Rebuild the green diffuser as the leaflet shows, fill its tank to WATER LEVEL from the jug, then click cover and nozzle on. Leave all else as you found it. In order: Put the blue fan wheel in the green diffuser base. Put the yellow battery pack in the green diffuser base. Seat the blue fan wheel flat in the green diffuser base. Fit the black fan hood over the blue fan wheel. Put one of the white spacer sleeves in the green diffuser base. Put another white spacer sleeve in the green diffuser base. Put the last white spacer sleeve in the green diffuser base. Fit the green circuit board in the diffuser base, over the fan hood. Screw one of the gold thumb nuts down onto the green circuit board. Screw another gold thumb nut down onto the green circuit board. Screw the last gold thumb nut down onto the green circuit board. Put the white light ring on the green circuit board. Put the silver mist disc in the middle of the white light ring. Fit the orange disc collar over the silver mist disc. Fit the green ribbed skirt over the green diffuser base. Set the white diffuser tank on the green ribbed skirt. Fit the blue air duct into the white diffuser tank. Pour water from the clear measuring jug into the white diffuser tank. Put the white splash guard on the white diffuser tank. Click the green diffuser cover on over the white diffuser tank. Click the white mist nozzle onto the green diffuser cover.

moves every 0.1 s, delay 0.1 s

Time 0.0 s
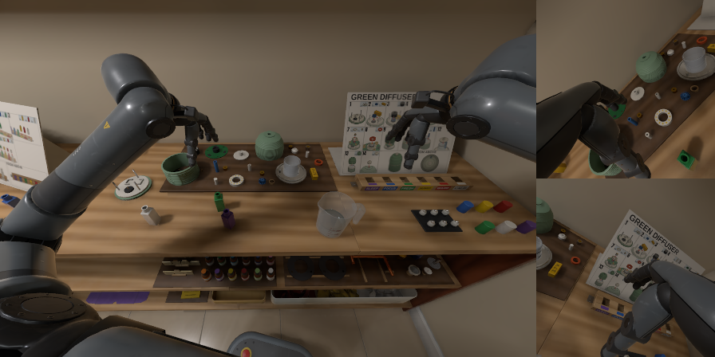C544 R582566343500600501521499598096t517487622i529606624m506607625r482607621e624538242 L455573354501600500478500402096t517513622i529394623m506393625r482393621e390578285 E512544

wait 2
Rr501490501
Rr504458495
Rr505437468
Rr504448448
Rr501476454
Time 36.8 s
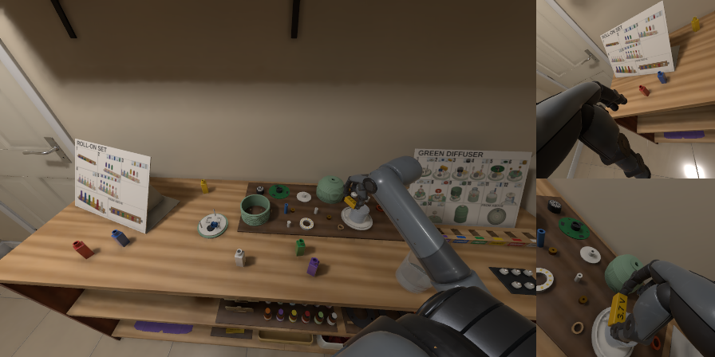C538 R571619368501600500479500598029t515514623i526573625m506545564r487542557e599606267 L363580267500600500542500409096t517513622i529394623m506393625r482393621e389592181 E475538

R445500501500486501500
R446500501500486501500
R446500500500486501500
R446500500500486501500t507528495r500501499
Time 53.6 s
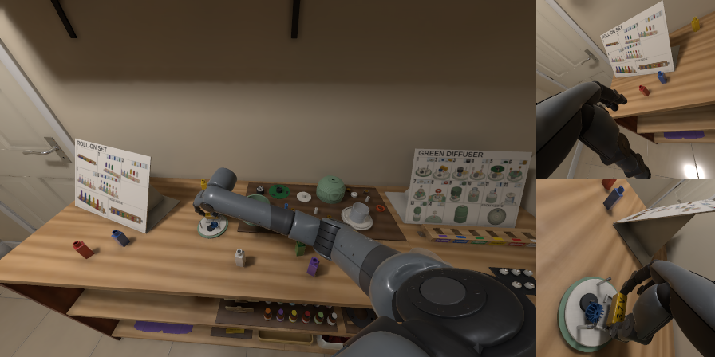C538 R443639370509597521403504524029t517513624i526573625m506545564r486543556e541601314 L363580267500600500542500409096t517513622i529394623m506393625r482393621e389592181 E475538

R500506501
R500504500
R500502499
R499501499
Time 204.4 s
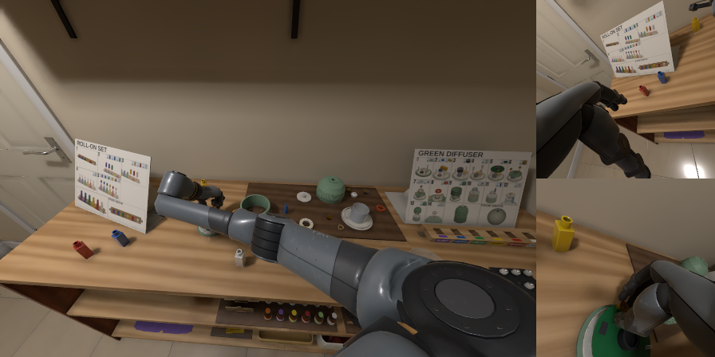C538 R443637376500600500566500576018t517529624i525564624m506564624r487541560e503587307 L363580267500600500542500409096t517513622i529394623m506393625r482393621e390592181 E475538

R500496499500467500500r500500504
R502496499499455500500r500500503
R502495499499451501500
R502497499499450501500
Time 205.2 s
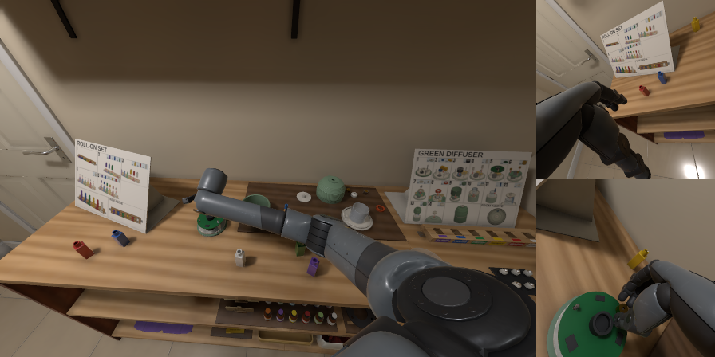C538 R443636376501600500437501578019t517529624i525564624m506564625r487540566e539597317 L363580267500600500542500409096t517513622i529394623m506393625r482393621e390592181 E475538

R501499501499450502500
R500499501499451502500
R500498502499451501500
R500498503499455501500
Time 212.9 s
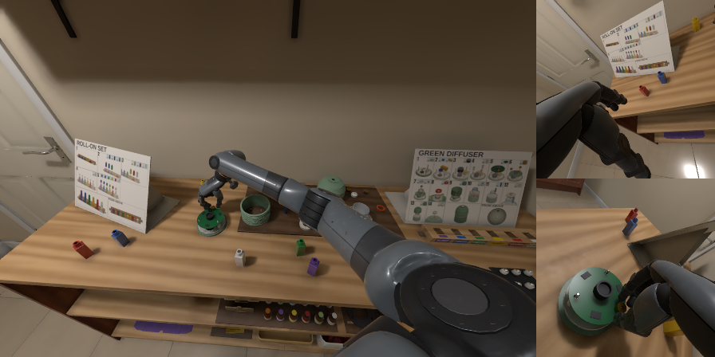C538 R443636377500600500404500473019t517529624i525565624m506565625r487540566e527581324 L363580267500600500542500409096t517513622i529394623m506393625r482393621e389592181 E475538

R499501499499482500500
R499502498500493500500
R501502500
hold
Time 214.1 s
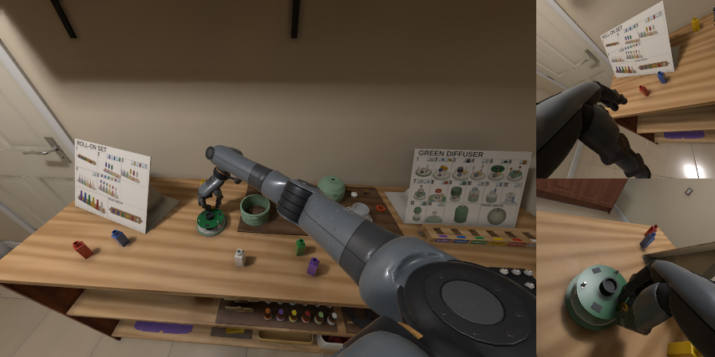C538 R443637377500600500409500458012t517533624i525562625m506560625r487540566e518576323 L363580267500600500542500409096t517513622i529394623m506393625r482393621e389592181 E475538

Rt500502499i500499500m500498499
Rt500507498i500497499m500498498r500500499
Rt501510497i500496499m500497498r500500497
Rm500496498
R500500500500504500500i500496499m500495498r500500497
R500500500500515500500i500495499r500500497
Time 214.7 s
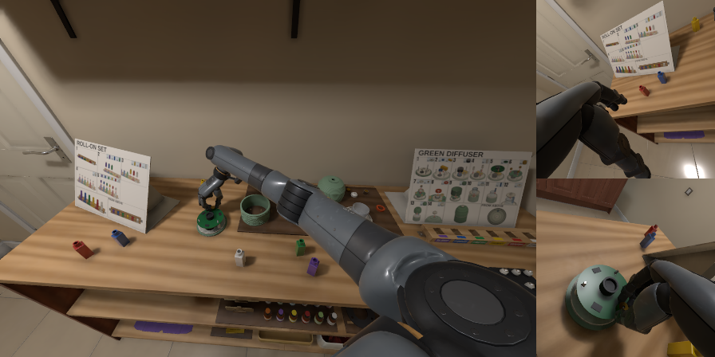C538 R443637377500600500409500459010t517534623i525562625m506559625r487540564e520577323 L363580267500600500542500409096t517513622i529394623m506393625r482393621e389592181 E475538

R500500499500523499500t501509497r500500497
R501500499500526500500t501510497r500500497
R501501498500531500500t501511496i500495498m500495497r500500497
R500501498500540500500t501512496i500494498m500494497e528528489
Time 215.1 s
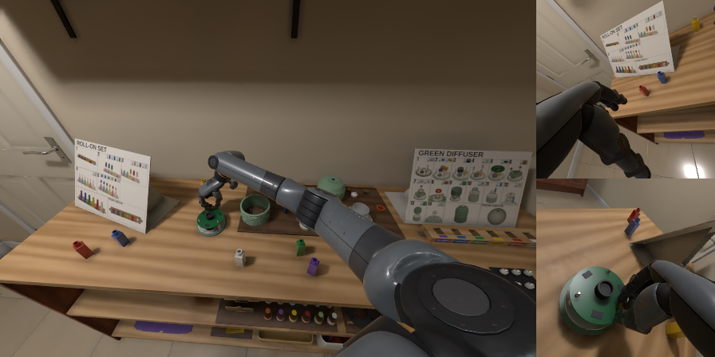C538 R443637377501600500400501493009t517534623i525561625m506559625r487540560e535586323 L363580267500600500542500409096t517513622i529394623m506393625r482393621e389592181 E475538

R499501498500547500500r500501498
R499501498501550500500t503512497m500494498
R499501498501551499500r500501499
R498501499500551499500
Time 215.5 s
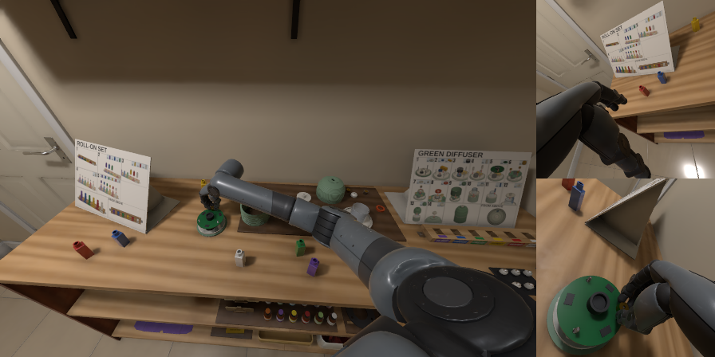C538 R443637377500600499420500560009t516535623i525561624m506559624r487541558e540598317 L363580267500600500542500409096t517513622i529394623m506393625r482393621e389593181 E475538

R498501499501552499500r500501499
R498501499501551499500
R499501500501551499500e459497491
R499501500500551499500
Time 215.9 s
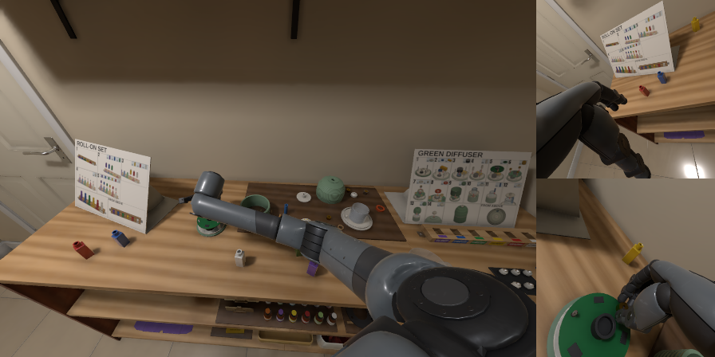C538 R443637377499600499485501599009t517535623i525561624m506559625r487542557e526600311 L363580267500600500542500409096t517513622i529394623m506393625r482393621e389593181 E475538

R499501501500551498500
R499501501500550498500e444469490
R500500500500541498500e453464493
R501500500500522499500
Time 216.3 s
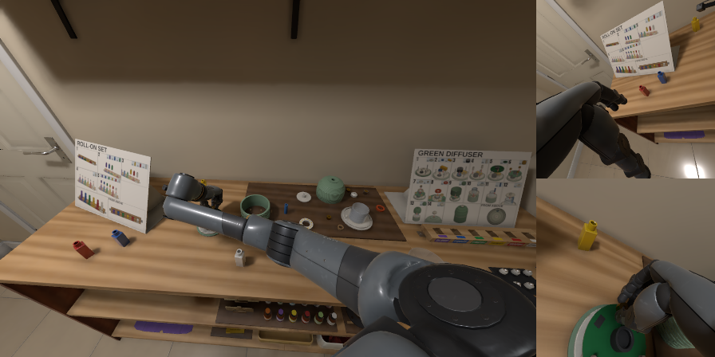C538 R442637377499600500556501583009t517534624i525561624m506559624r486542557e504589308 L363580268500600500542500409096t517513622i529394623m506393625r482393621e389592181 E475538

R501500499500507499500
hold
hold
R501500500
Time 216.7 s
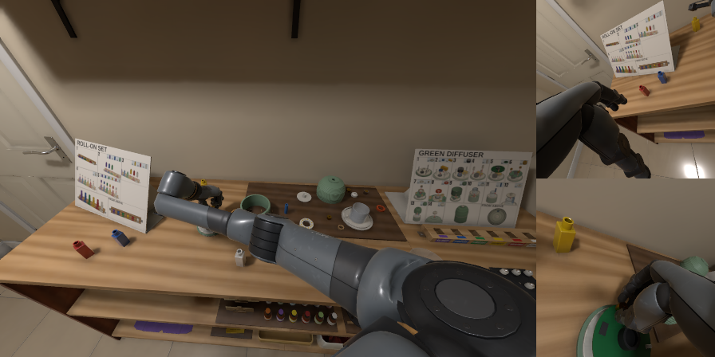C538 R442637377500600500566500575009t517535624i525561624m506559625r486542557e502587307 L363580267500600500542500409096t517513622i529394623m506393625r482393621e389592181 E475538

hold
Rt501507498i500496499m500497499
Rt500501500i500499500m500499500
Rt500499500i500501500m500501500
Rt500499500i500502500m500502500
Rt500498500i500502500m500502500
Rt500498500i500503500m500503500
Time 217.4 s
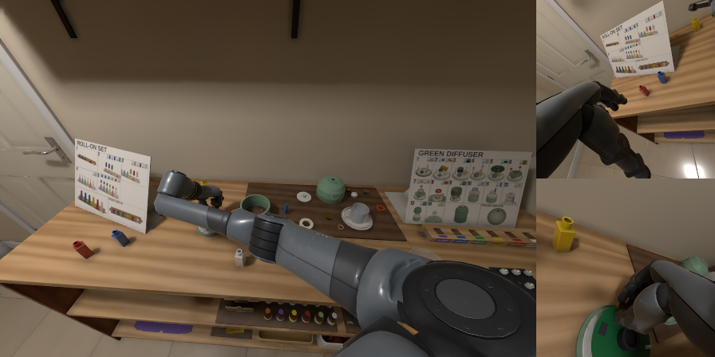C538 R443637377500600500565500576013t517532624i525563625m506561625r486542557e502587307 L363580267500600500542500409096t517513622i529394623m506393625r482393621e389592181 E475538

Rt500497500i500503500m500503500
Ri500501500m500503500r500499502
Rr500499505
Rr500498506
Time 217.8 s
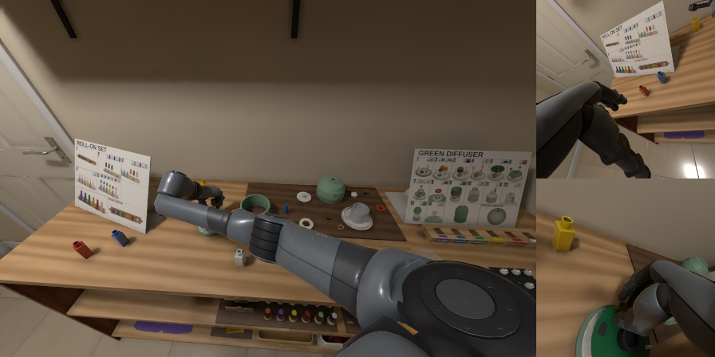C538 R443637377500600500566500576019t517529624i525565625m506564625r487541559e502587307 L363580267500600500542500409096t517513622i529394623m506393625r482393621e389592181 E475538

Rr500499506
Rr500499505
R500497500500493500500
R500493500500475500500r500500502
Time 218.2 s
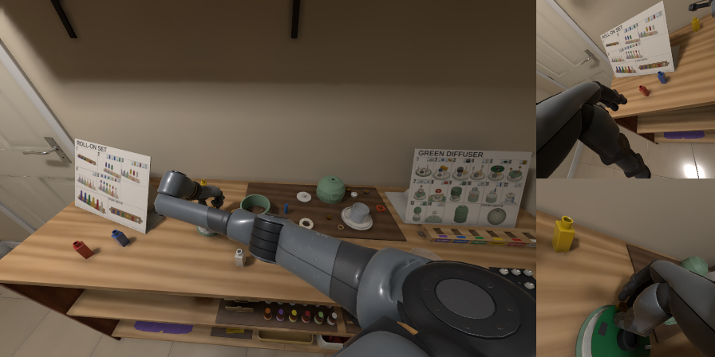C538 R442636377500600500562500578019t517529624i525565625m506564625r487540566e504588308 L363580267500600500542500409096t517513622i529394623m506393625r482393621e390592181 E475538

R501491500500459500500
R502494499499452501500
R502498499499450501500
R501503500500450501500
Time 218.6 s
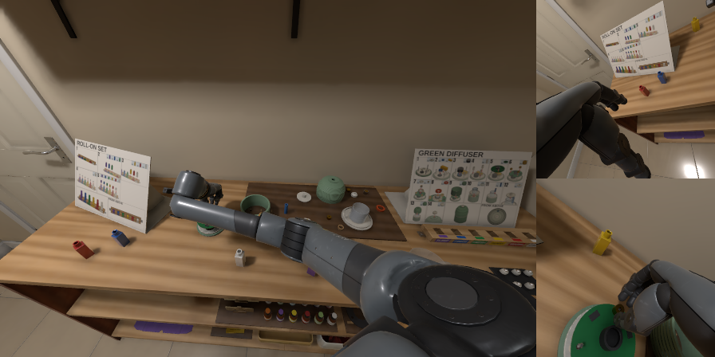C538 R442634377500600499509501600019t517529624i525565625m506564625r487540566e519596312 L363580267500600500542500409096t517513622i529394623m506393625r482393621e389592181 E475538

R500505500500449501500
R500504500499449501500
R500501501499449501500
R500499502499448501500
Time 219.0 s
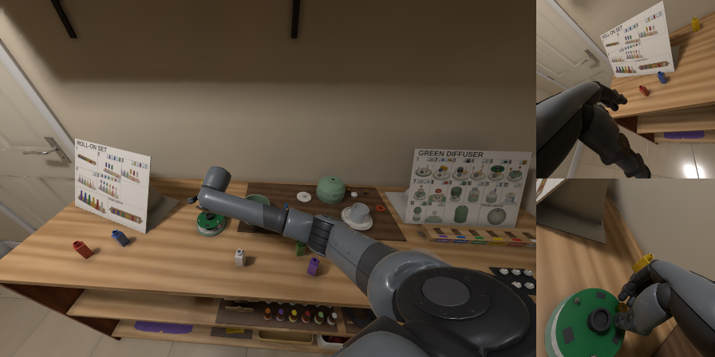C538 R443636377501600500429501571019t517529624i525565625m506564625r487540566e539597317 L363580267500600500542500409096t517513622i529394623m506393625r482393621e389592181 E475538

R500498502499449502500
R500498502499451502500
R500498502499453501500
R499499501499461501500
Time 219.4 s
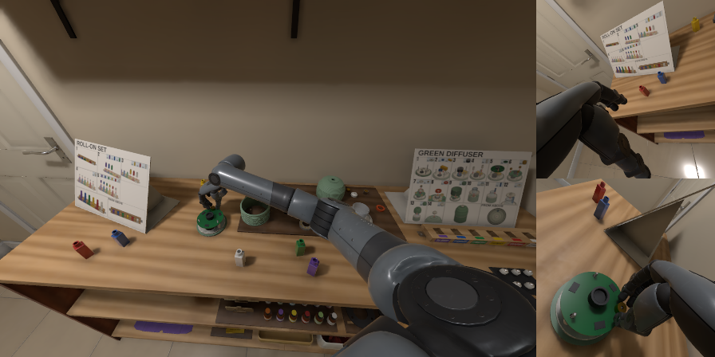C538 R443636377501600501400501503019t517529624i525565625m506564625r487540566e536587323 L363580267500600500542500409096t517513622i529394623m506393625r482393621e389592181 E475538

R499500500499469501500
R499500500499473501500
R499500501499477501500
R500502500500487500500
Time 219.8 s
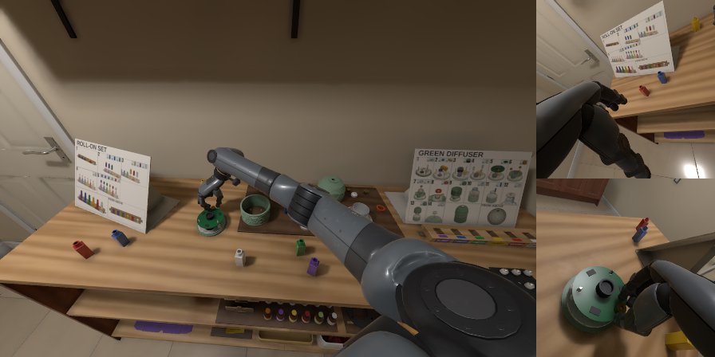C538 R443636378500600499408499461019t517529624i525565625m506564625r487540566e519577323 L363580267500600500542500409096t517513622i529394623m506393625r482393621e389592181 E475538

R500502499
R501502500
R501500500500500500500
hold
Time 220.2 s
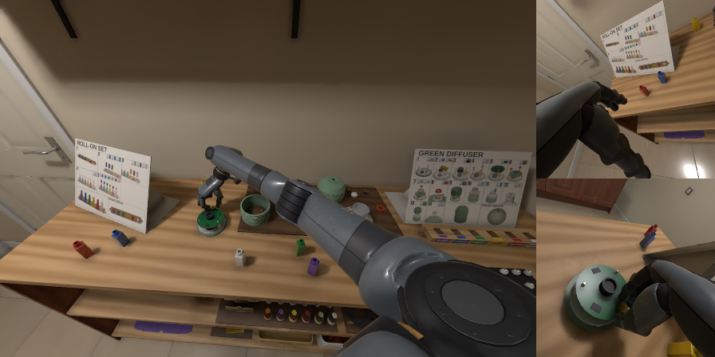C538 R443637377500600500409500458019t517529624i525565625m506564625r487540566e517576322 L363580267500600500542500409096t517513622i529394623m506393625r482393621e389592181 E475538

hold
hold
Rt500502500i500499500m500499500
Rt500506500i500495500m500494500
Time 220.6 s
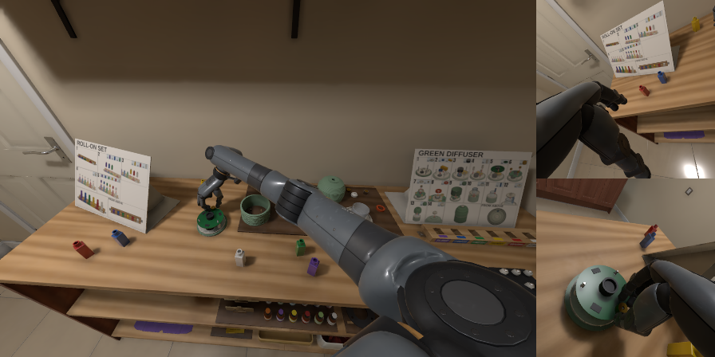C538 R443637377500600500409500458019t517529624i525565625m506564625r487540566e518576322 L363580267500600500542500409096t517513622i529394623m506393625r482393621e390592181 E475538

hold
Rt500506500i499495500m500494500
Rt500500499i500499500
Rt501507498i500497499m500497499
Rt501512496i500494498m500496497r500500497
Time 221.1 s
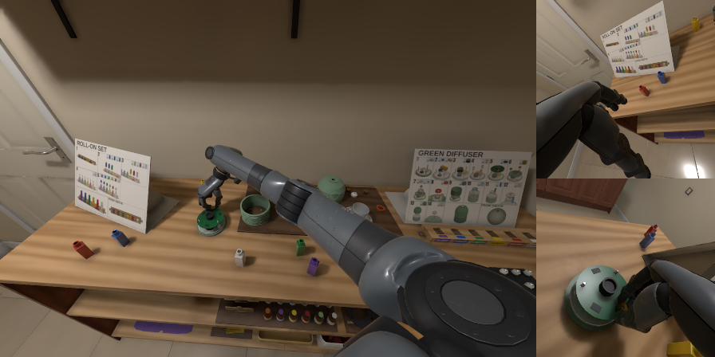C538 R443637377500600500409500458012t517532624i525561625m506559625r487540566e518576322 L363580267500600500542500409096t517513622i529394623m506393625r482393621e389592181 E475538

Rt501514496m500495497
R500500500t501511497m500497498r500500497
R500500500500506500500r500500497
R500500500500517500500r500500497
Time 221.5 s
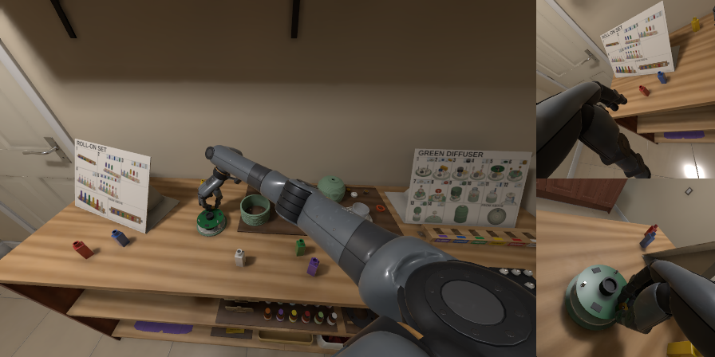C538 R443637377500600500408500461010t516533624i525561625m506558624r487540563e520577323 L363580267500600500542500409096t517513622i529394623m506393625r482393621e390592181 E475538

R501501500500523500500r500500497
R501501499500524500500
R501501499500530499500t503512496i499493498m500495498r500501497
R500501499500540499500t503513496m500494498e528527490
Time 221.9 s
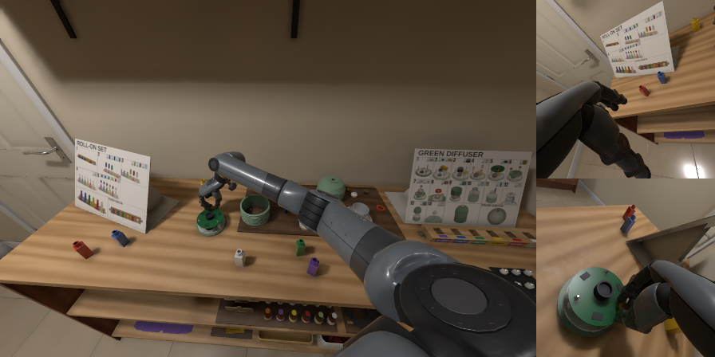C538 R443637377501600500400501493009t516534624i525561625m506559625r487540560e531585323 L363580267500600500542500409096t517513622i529394623m506393625r482393621e389592181 E475538

R500501499500547500500r500501498
R500501499501549500500r500501499e509527483
R500502499501550500500t503513496m500494497r500501499
R499501499501552499500
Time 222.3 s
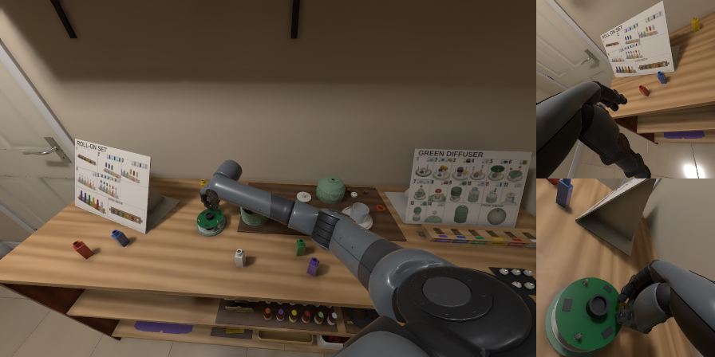C538 R443637377500600499426500567009t516534623i525561625m506559625r487542557e539598316 L363580267500600500542500409096t517513622i529394623m506393625r482393621e389592181 E475538

R499501499501551499500
R500501500501552499500
R500501500500551499500e461494493
R500501500500551498500
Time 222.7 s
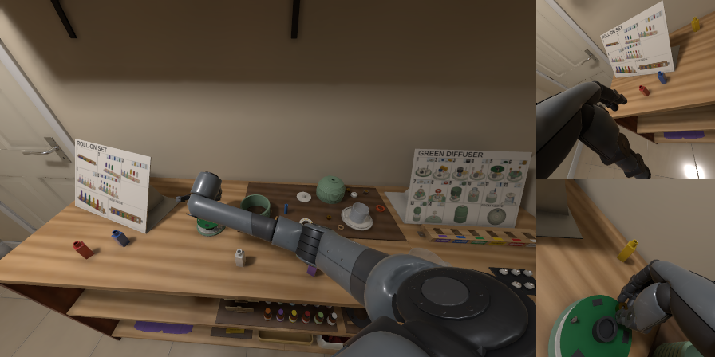C538 R443637377499600499494501600009t517534623i525561625m506558624r487542557e526601311 L363580267500600500542500409096t517513622i529394623m506393625r482393621e389592181 E475538

R501501500500551498500
R501501500500551498500e445469490
R501500499500542498500
R502500499500522498500e475477496
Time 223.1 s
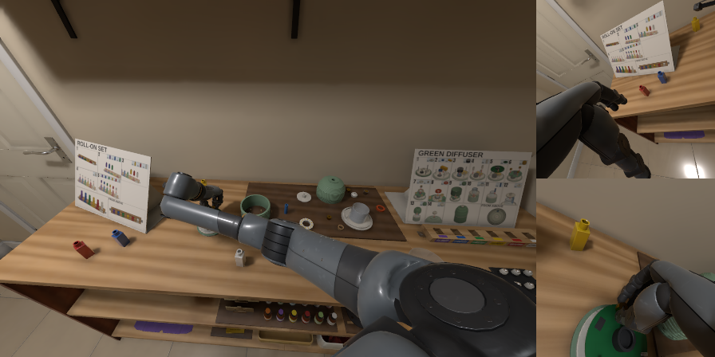C538 R443637377499600500562501579009t517534624i525561625m506558624r487542557e504589307 L363580267500600500542500409096t517513622i529394623m506393625r482393621e390592181 E475538

R502500499500506499500
hold
hold
hold
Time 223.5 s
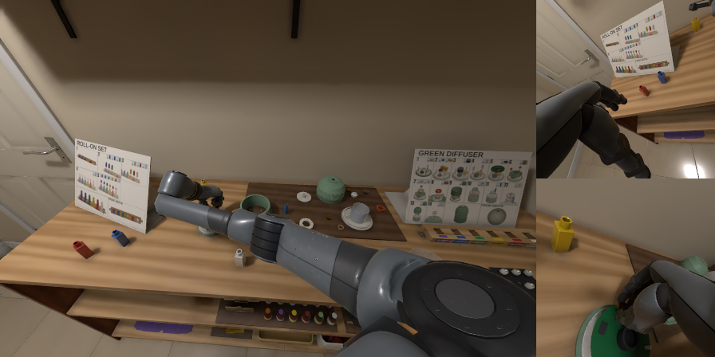C538 R443637377500600500566500575009t517534623i525561625m506558624r487542557e502587307 L363580267500600500542500409096t517513622i529394623m506393625r482393621e389592181 E475538

hold
Rt501507498i500496498m500497499
Rt500501500i500499500m500499500
Rt500499500i500501500m500501500
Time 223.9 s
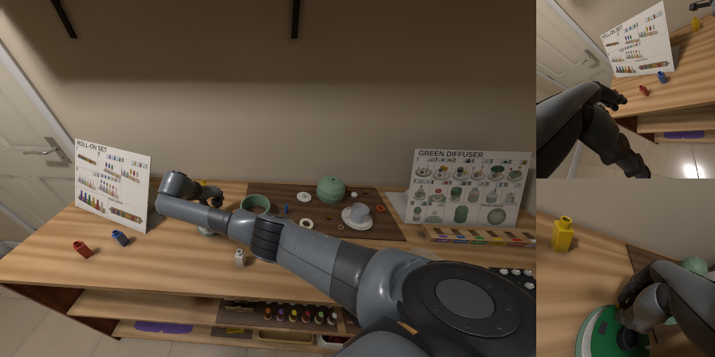C538 R443637377500600500566500575010t517534624i525561625m506559624r487542557e503587307 L363580267500600500542500409096t517513622i529394623m506393625r482393621e389592181 E475538

Rt500499500i500502500m500502500
Rt500498500i500502500m500502500
Rt500498500i500503500m500503500
Rt500497500i500503500m500503500
Ri500502500m500503500r500499502
Ri500500499r500499505
